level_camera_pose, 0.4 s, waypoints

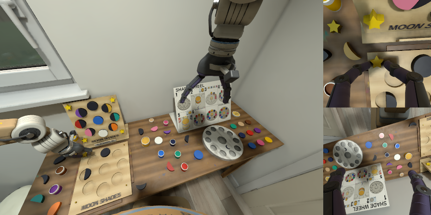R 145 232 283, 0 100 0, -100 0 1, 126, tips 0 -74 146, 0 74 147. L -420 589 246, -5 98 19, 96 0 28, 26, tips 0 22 146, 0 -21 147. Base. Camera 622, 0 69 73, 100 0 0
R536558321500600500400500501126t500500500i500500500 L395647312495598519596500528026t500500500i500500500 B500500500

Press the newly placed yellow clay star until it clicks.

L399644314495598519596500528026
